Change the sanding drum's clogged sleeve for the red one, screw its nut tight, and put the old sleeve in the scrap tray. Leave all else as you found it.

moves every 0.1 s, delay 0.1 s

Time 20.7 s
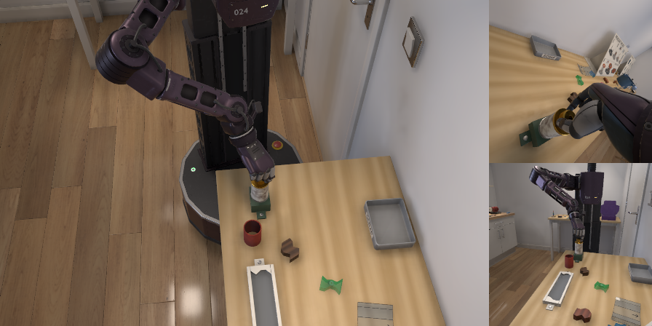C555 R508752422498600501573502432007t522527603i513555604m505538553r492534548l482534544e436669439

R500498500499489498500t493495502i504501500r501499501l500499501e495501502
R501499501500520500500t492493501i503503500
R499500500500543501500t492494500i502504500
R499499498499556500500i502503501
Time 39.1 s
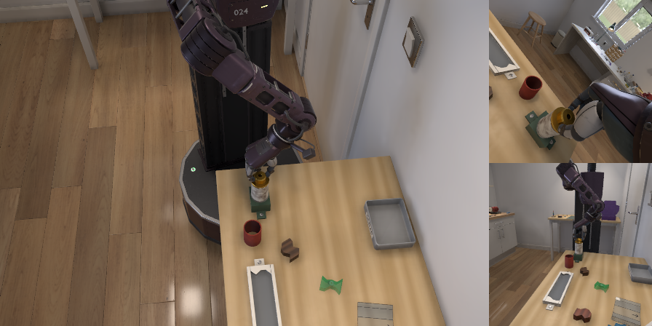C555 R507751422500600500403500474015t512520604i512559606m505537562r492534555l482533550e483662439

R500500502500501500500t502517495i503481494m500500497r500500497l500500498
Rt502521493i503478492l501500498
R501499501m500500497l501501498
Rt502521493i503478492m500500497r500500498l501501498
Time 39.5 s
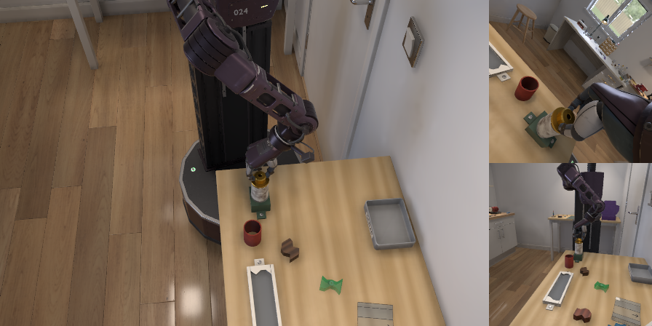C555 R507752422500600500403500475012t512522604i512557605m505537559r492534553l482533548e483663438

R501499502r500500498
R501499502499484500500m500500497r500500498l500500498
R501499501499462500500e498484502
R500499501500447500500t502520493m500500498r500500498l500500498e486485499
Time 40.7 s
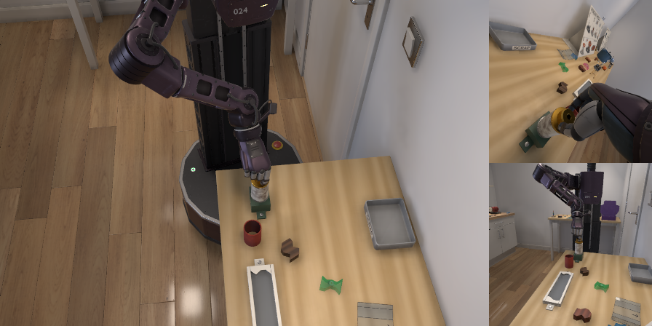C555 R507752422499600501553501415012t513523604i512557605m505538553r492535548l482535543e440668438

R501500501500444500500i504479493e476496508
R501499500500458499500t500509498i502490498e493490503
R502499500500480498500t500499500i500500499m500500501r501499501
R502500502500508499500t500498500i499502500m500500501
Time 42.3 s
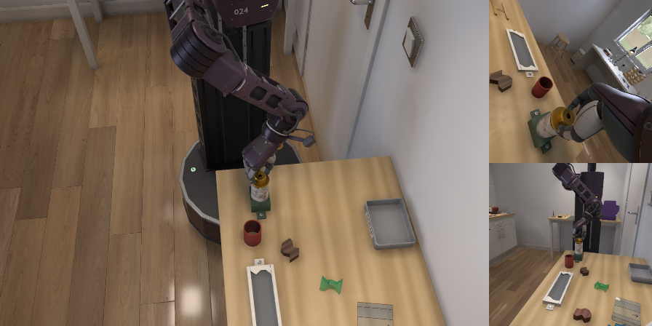C555 R507752422500600500410500457015t513520604i513559605m505536562r491534555l482533550e480662438

R502499501500522501500t499500500i499500500
R500499501500491500500t501508498i501492498m500500499r500500499l501500499
R500499501500464500500t501516495i502483495m500500497r500500497l501500498
R500499502500448500500t502521493i503478493
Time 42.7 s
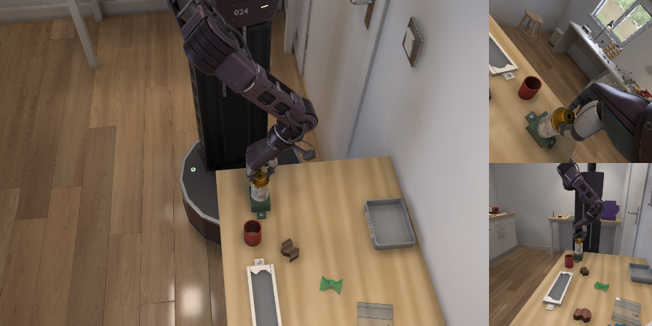C555 R507751422500600500407500463013t513522604i513558605m505536562r491534555l482533549e482662438

R500499502500442500500i503480494m500500497l501500498e472493495
R500499501500442500500t500520493i503480493m500500497r500500498l501500498e462498493
R500499501500442499500i504479493r500500498e451506493
R501499501500442499500m500500497r500500498l500500498e436514494
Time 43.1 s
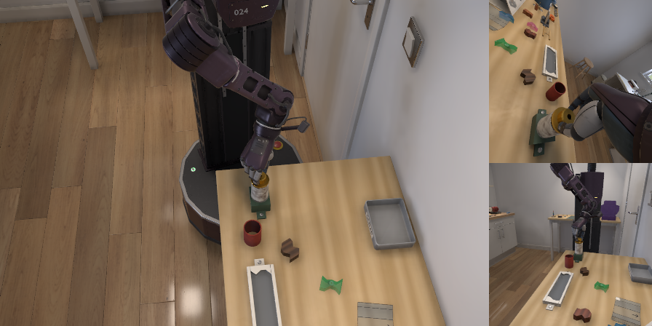C555 R507751422500600501473501404012t514523604i512557605m506536558r492534552l483533547e468659436

R501499501500442499500r500500498l500500498e426523499
R500499501500443499500e428524506
R501499501499442500500m500500498r500500498l500501498e435523512
R501499501499442500500e448516514
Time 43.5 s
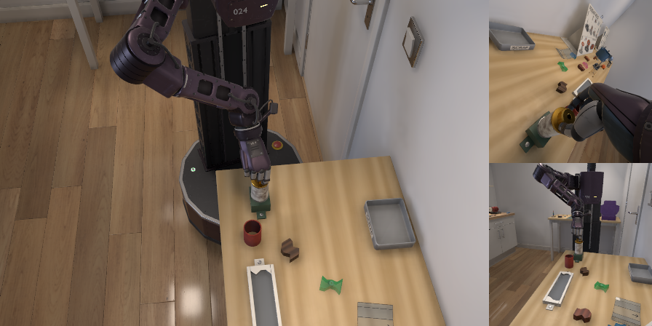C555 R507751422499600501542501409012t513523604i514557605m506536556r492534550l482533545e447666436

R500500501500443500500e470501510
R501499500500456499500t501511497i500490497e490490504
R502498500500477498500t500499500i500499500m500500501r500500501l500499501e498492501
R502499501500505499500t500498500i500502500
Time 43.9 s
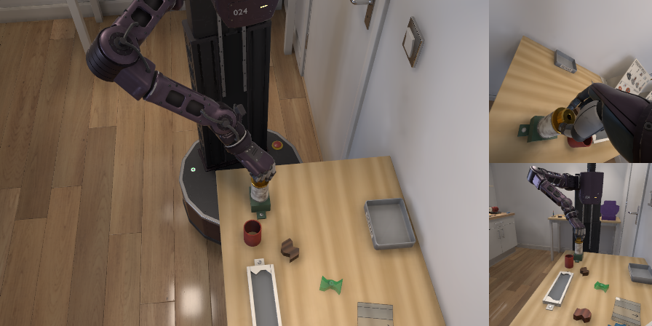C555 R507751422500600500591500458013t513521604i514557605m506537554r492534549l482534544e433667440

R501500501500533501500t499498500i501504500
R500500500500552501500
R500499500499558500500e515529496
R502499501499559500500e533514489
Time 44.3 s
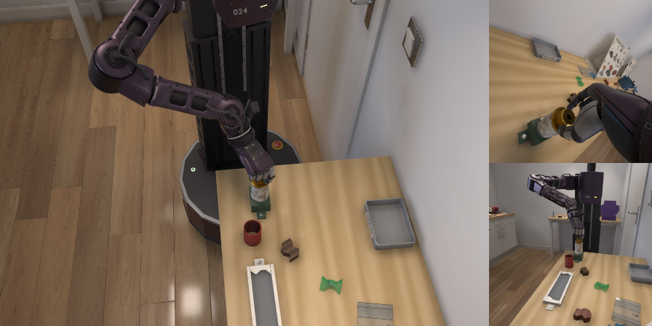C555 R507751422500600501551501414017t512519604i515561605m506537555r492533550l482533545e433680440

R503500501499559500500e551495484
R503501502500559501500t501498500i499500500m500500503r500500502l500500502
R501499501499559501500m500500505r500499502l500500503
R499497499499559502500i498500500m500500505r500500502e578453499
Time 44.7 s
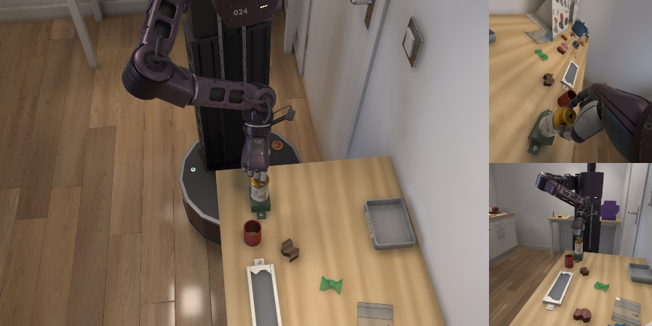C555 R508752422501600502483502402018t512518604i514561605m506536557r492533551l482533546e450677436

R498497499499560502500r500500502e566468506
R499498500499559501500t500504500i499502500m500500503r500501504l501500503e552482509
R500499501499558501500e541493509
R501498501500546501500e528497507
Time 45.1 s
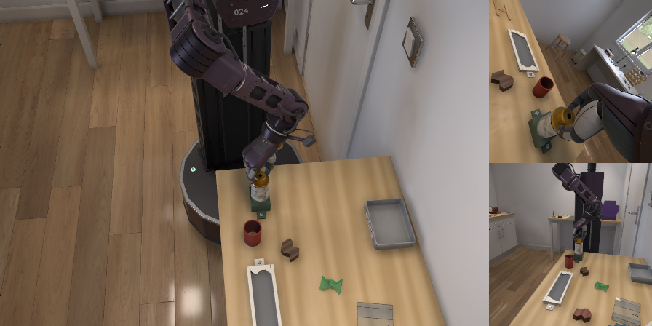C555 R507752422501600500411501455017t513520604i513563605m506536562r492534555l482533549e479662438

R501498501500524501500t500503500
R500499501500495501500t500503500i501495500
R500499501500466500500t500502500i500496500
R499499501500449500500t500498500i500496500
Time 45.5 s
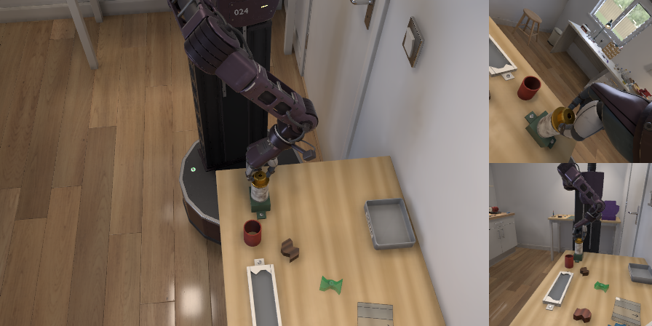C555 R507751422500600500406500465014t513522604i513561605m506536562r492534556l482533550e483662439

R499499501500442500500t499500500i500499500e472493495
R500499501500442500500t500510498i501491498m500500499r500500499l500500499e463498493
R500500501500442499500t501519495i502483496m500500497r500500497l500500498e450506492
R501500502500442499500t502523493i503480494e438514494
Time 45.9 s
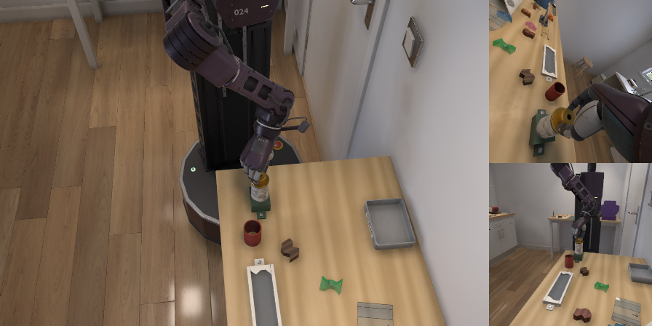C555 R507751422500600501461500408013t513522604i513558605m506536562r492534555l482533550e473658437

R501500502500442499500m500500497l501500498e430524499
R500499501500443499500i503479493m500500497r500500498l501500498e427526506
R500499500500443500500t501521493r500500498e435522511
R500500500499443500500m500500497r500500498l500500498e449515513
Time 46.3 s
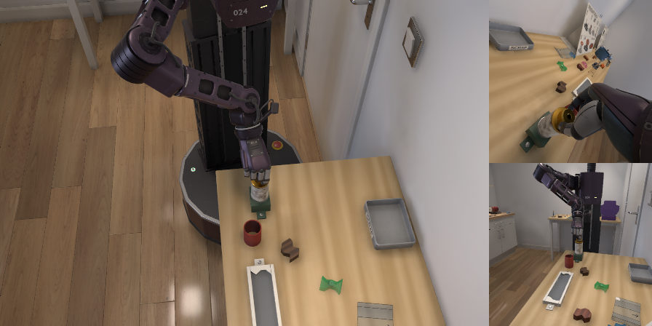C555 R507751422499600501549502413011t514523604i512558605m506536558r492534552l483533547e441668437

R500500501500443499500r500500498l500500498e466503511
R501500500500454499500t500512496i502488497m500500499r500500499l500500499e487494505
R502499499500475498500t500501500i500499500m500500501r500500501l500500501
R502499499500492499500t500498500i500502500e497499501
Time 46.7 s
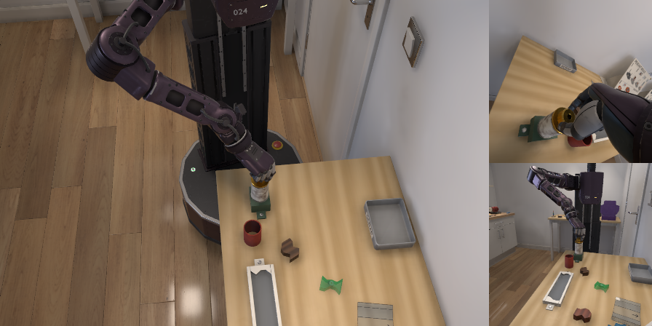C555 R507751422500600500591500458013t514522604i512558605m506536556r492534550l482533546e434667440

Rt500497500i500504500
Rm500500501
Ri500501500
hold
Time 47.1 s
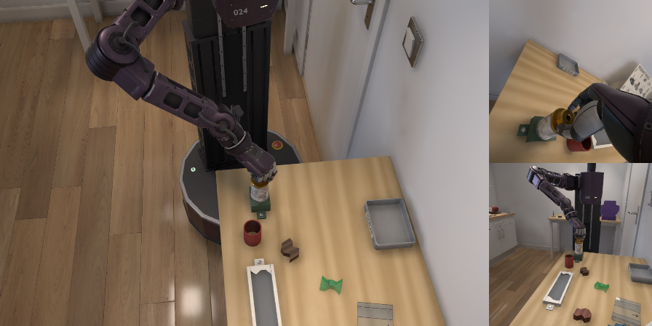C555 R507751422500600500591500459017t514519605i512561605m506536557r492534552l482533547e433668440

R500500501500502500500i500499500
R501501502500520501500
R501500502500542501500e493533503
R500499500499556500500
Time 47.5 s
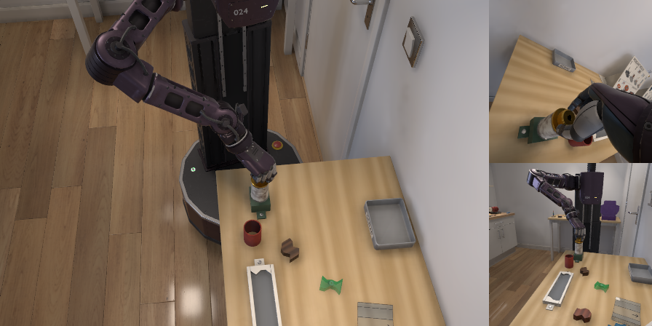C555 R507752422499600501576502435017t514519605i512560605m506536557r492534552l482533547e431675441

R501498500498559499500t499498500m500500502r500500501l500500501e521526494
R502499501499558500500e538511488
R503500502500558500500i500501500r500500502l500500501e559483483
R502500502500558501500m500500502l500500501
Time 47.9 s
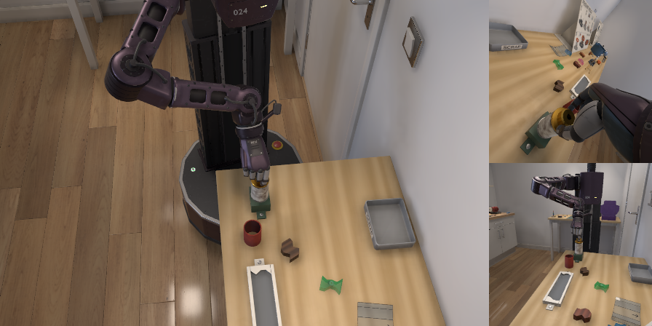C555 R507751422501600501514501401018t514517605i512560605m506536559r492534552l482533547e439681438

R500499500499558502500t499500500r500500502l500500501
R499498499499559502500l500500501e573460502
R499498500499559501500t499505500i500501500m499500502r500500502l500500502e561473508
R499498500500559501500e547487509
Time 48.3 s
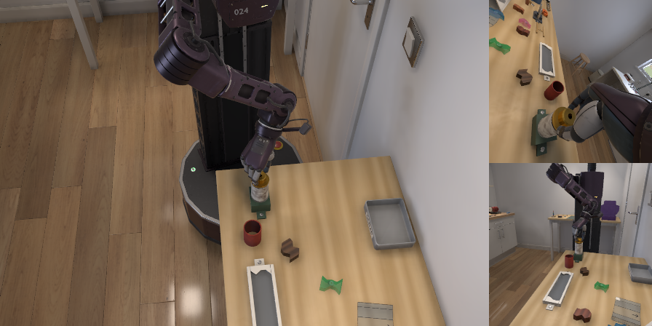C555 R507751422501600500430500429019t513518605i512562605m506536561r492534555l482533549e473663436

R500498501500556501500t500505500e536494509
R501498500500538501500t500503499i501495500
R501499500500514500500t501511497i502487498m500500498r500500498l500500498
R500500501500483500500t502518494i503480495m500500497l501500498e501490502
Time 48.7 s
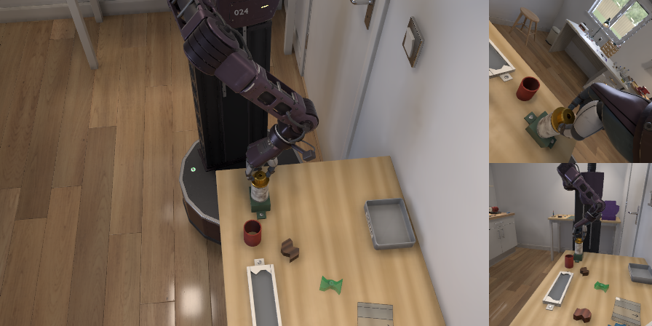C555 R507751422500600500403500475013t513522604i513560605m505536562r492534555l482533550e482663438

R500499501500457500500t502520493i502480493r500500497
R500499501500444500500t501521493i502480494m501500497l501501498e483486498
R500499501500442500500r500500498e467497493
R500499501500442500500m500500497r500500498l500500498e458501492
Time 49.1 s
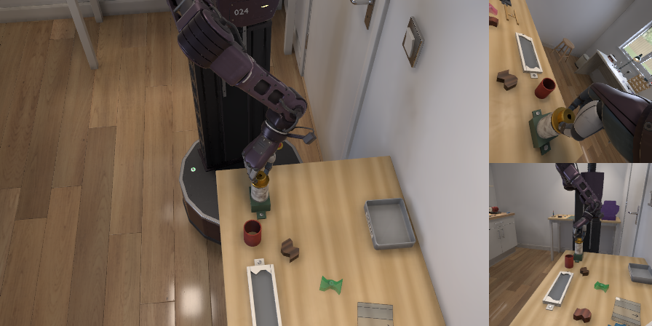C555 R507751422500600500441500419011t513523604i512558605m506536558r492534552l483534547e476658438

R500499501500442500500m500500497r500500498l500500498e444509492
R501499501500442500500e432518495
R501499501500442499500m500500497r500500498l500500498e427523501
R500499501500442499500e429525509
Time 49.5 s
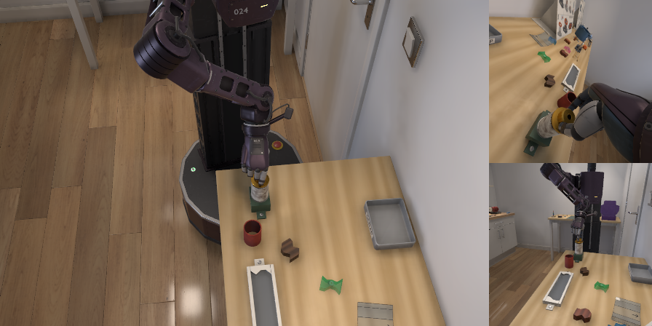C555 R507751422499600501519501402011t513523604i512558605m506536555r492533550l482534545e452664436

R500499500500442499500m500501498r499500498l500500498e439520513
R500499500500443500500e455512513
R501500500500445500500t501518495i503483495r500501499e476497508
R502499500500462499500t500507498i501493498e493492503
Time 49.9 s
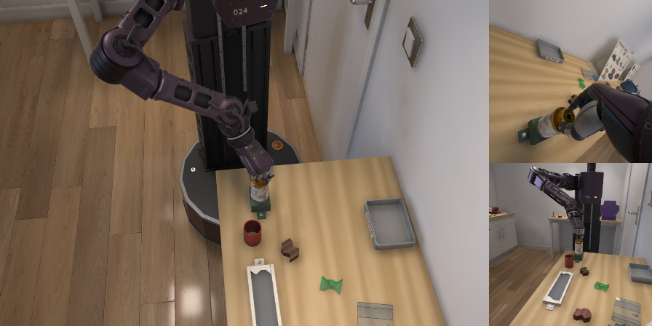C555 R507751422498600500578501438012t513523604i512558605m506537553r492533548l482534543e435669439

R502499499500484498500t500499500i500501500m500499501r501500501l500500501
R502500501500514499500t500498500i500503500
R501500501500540500500t499498499i500504500
R500499500500556500500
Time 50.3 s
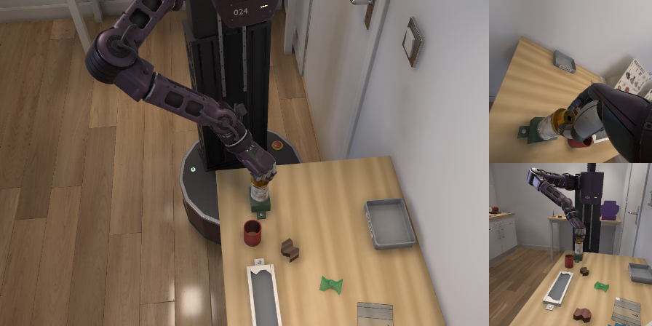C555 R507751422499600501578501437016t513520604i512560605m506536554r493534549l482534544e430675441

R501499499499560500500t500499500i500501500e520527494
R502499500499559500500e540508487
R503500502500558500500t500498500m500500502r499500502l500500501e559484483
R502500501500559501500t500498500m500500505r499500503l501499502
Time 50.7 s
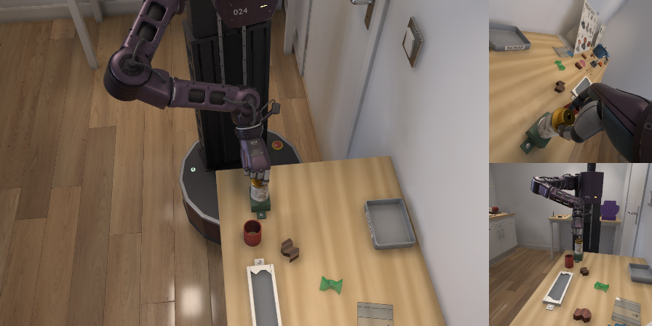C555 R507751422501600501517501402017t513519604i512561605m506536554r493534549l482534544e438681439

R500499500499559502500m500500505l500499504
R498498499499560502500m500500505e577457502
R499497500499559502500t500503500i500501500m500501505r500500504l500500504e560474507
R499497500499560501500t500504500e548487509
